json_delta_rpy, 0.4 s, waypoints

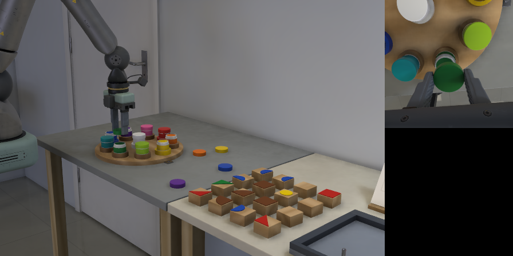R 348 -213 106, 0 0 -100, 0 -100 0, 43. Camera -478 -1511 522, 63 73 -26, 75 -66 0

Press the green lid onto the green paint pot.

{"arm": {"position": {"x": 1.2, "y": 5.7, "z": -0.8}, "rotation": {"roll": 0.2, "pitch": 0.0, "yaw": 0.0}, "grip": 0.29}}
